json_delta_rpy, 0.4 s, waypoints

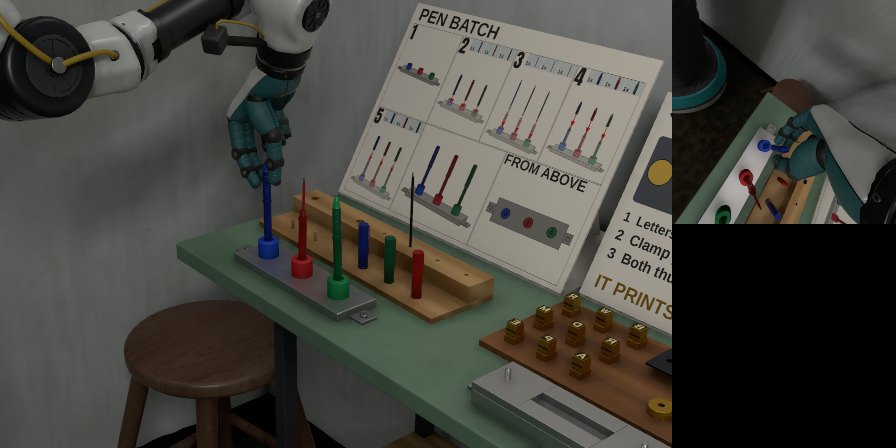R 489 -343 122, -9 -30 -95, 26 91 -31, 14, tips 15 32 124, 24 61 125, 6 61 125, -10 40 66, -22 39 59. Base. Camera -444 -1088 579, 75 52 -40, 57 -82 0

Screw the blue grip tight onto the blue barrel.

{"arm": {"position": {"x": 1.0, "y": 0.4, "z": 0.5}, "rotation": {"roll": 0.0, "pitch": 0.0, "yaw": 41.0}, "thumb": {"thumb_x": 0.2, "thumb_y": -0.3, "thumb_z": 0.0}, "index": {"index_x": 0.0, "index_y": -0.1, "index_z": 0.0}, "middle": {"middle_x": 0.0, "middle_y": 0.3, "middle_z": 0.0}, "ring": {"ring_x": -0.1, "ring_y": -0.1, "ring_z": -0.4}, "little": {"little_x": 0.2, "little_y": 0.0, "little_z": 0.0}}}
